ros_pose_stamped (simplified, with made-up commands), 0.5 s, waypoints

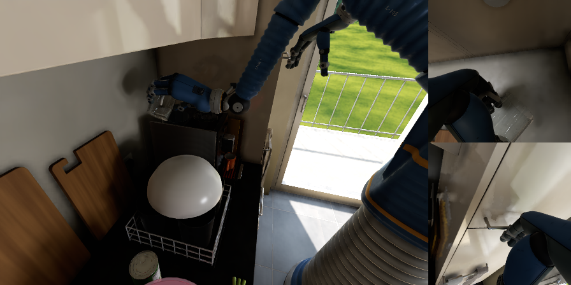R 594 94 539, 0 0 -100, 100 0 0, 154, tips 26 -17 196, 37 167 198, 7 168 200, -22 168 194. L 786 706 417, 77 34 -53, -16 -71 -69, 86, tips 27 -20 198, 37 -134 200, 7 -131 200, -22 -126 194. Camera 24 966 698, 71 -47 -53, -53 -85 4
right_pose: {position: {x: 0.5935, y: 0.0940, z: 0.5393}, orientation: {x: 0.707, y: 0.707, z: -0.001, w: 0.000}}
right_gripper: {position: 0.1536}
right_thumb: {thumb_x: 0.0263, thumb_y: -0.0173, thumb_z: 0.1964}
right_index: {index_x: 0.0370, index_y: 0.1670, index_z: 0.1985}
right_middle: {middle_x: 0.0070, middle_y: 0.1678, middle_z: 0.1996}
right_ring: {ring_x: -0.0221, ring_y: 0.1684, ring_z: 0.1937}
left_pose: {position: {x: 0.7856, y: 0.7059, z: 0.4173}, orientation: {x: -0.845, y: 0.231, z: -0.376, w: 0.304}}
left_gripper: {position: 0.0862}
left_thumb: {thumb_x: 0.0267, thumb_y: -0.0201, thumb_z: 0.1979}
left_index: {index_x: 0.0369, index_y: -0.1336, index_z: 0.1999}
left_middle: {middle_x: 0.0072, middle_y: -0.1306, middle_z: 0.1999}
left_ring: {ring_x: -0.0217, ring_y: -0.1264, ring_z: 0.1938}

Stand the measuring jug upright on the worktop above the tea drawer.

right_pose: {position: {x: 0.5935, y: 0.0936, z: 0.5393}, orientation: {x: 0.707, y: 0.707, z: -0.001, w: 0.000}}
right_index: {index_x: 0.0371, index_y: 0.1670, index_z: 0.1985}
left_pose: {position: {x: 0.7772, y: 0.6993, z: 0.4203}, orientation: {x: -0.844, y: 0.211, z: -0.399, w: 0.290}}
left_gripper: {position: 0.0720}
left_thumb: {thumb_x: 0.0291, thumb_y: -0.0511, thumb_z: 0.1938}
left_index: {index_x: 0.0369, index_y: -0.1159, index_z: 0.1985}
left_middle: {middle_x: 0.0073, middle_y: -0.1210, middle_z: 0.1975}
left_ring: {ring_x: -0.0217, ring_y: -0.1241, ring_z: 0.1937}
